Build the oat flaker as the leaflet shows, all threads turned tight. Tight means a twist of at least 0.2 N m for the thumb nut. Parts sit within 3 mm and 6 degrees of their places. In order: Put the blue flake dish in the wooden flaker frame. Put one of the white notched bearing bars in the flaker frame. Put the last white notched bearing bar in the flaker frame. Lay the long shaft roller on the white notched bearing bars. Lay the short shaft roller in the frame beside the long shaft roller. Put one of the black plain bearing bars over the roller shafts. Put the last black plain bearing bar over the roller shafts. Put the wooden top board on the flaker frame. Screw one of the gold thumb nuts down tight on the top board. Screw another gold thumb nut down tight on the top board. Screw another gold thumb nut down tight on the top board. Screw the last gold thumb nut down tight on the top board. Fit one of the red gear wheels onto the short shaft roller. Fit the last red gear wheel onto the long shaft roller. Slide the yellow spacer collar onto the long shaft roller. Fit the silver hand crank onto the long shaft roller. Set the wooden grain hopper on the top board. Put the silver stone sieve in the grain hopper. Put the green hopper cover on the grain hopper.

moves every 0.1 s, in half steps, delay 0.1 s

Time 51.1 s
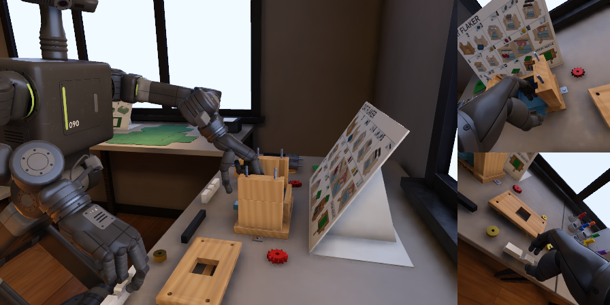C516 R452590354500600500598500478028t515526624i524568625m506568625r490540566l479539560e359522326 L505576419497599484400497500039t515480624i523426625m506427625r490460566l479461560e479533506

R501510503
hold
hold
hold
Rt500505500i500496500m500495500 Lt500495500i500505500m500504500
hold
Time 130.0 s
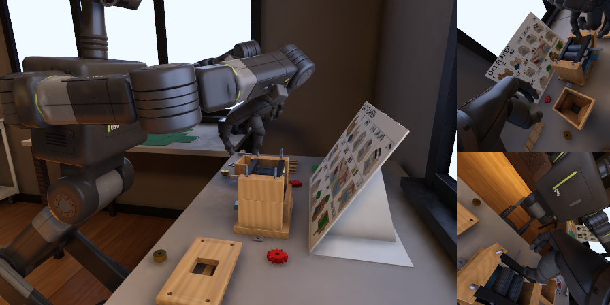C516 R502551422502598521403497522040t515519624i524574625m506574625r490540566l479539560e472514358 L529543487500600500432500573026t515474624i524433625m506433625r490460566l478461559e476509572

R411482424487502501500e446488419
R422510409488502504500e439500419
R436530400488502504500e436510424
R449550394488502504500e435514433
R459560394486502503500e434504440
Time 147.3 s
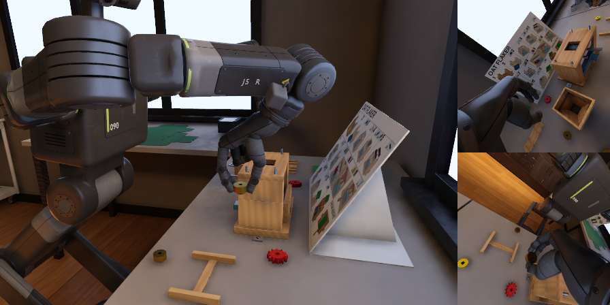C516 R507554381500600500407500536018t515530624i524563625m506562625r490543556l478542551e462502346 L529543487500600500432500573026t515474624i524433625m506433625r490460566l478461559e476509572

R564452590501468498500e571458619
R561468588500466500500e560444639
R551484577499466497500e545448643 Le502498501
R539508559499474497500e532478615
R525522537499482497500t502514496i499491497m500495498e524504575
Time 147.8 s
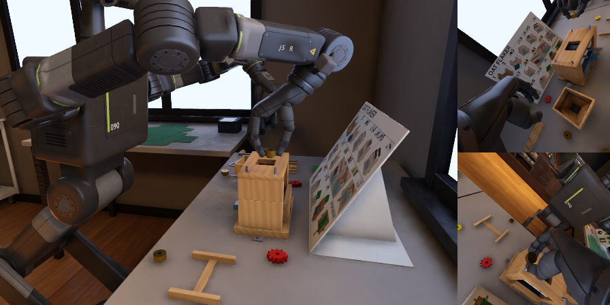C516 R521548402500600500400500509018t515530624i524563625m506562625r490543556l478542551e476492378 L529543487500600500432500573026t515474624i524433625m506433625r490460566l478461559e476509572

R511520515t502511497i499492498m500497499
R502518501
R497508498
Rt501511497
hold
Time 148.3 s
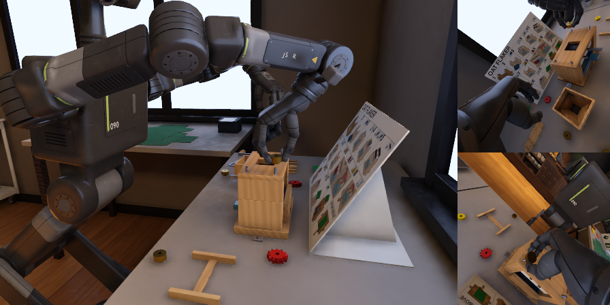C516 R523552404501600500400501505019t515530624i524564626m506562625r490543556l478542551e477494382 L529543487500600500432500573026t515474624i524433625m506433625r490460566l478461559e476508572

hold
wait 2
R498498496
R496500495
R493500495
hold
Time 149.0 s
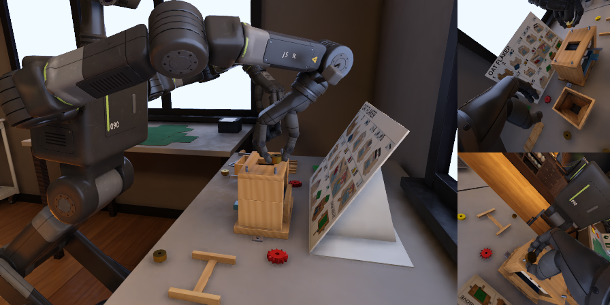C516 R523552404501600500400501505018t515530624i524564626m506562625r490543556l478542551e477494381 L529543487500600500432500573026t515474624i524433625m506433625r490460566l478461559e476508572

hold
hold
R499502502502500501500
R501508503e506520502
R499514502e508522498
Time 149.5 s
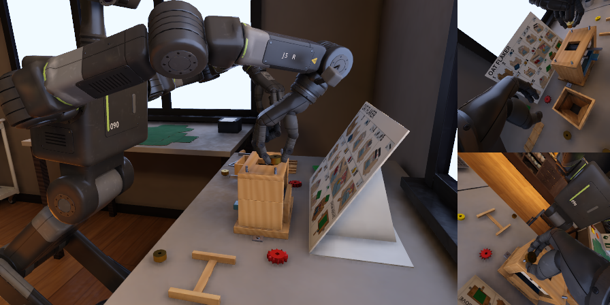C516 R523553404500600501400500505018t515530624i524564626m506562625r490543556l478542551e477495382 L529543487500600500432500573026t515474624i524433625m506433625r490460566l478461559e476508572

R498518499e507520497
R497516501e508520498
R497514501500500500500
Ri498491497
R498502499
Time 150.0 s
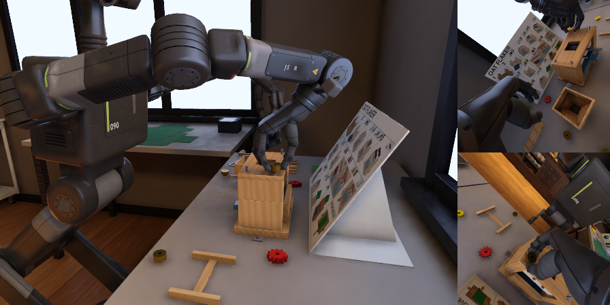C516 R523557404500600500400500505018t515530624i524564626m506562625r490543556l478542551e478499380 L529543487500600500432500573026t515474624i524433625m506433625r490460566l478461559e476508572

Rt502512497i498490497m500496499
Rt502514496i498489497m500495498
Rt502516495i498488496
R498498499500512500500m500495498
R498498499500536500500
R498500499501568498500e491514450
R501500498501596498500t502513497i498490497m500496499
